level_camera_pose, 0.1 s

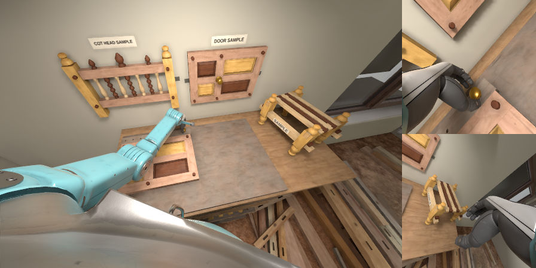R 549 286 209, 9 98 19, 41 -21 89, 58, tips 15 11 125, 21 84 126, 5 84 126. L -114 626 571, 0 100 0, 3 0 -100, 42, tips 15 -18 124, 24 -76 125, 6 -75 125. Base. Head 19 50. Camera 702, 0 77 64, 100 0 0
R637571302509598519541479589058t500500500i500500500m500500500 L472657393500600500503500400042t500500500i500500500m500500500 B500500500 E500500

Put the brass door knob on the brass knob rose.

Ri500501500 L472659393500600500503500400041
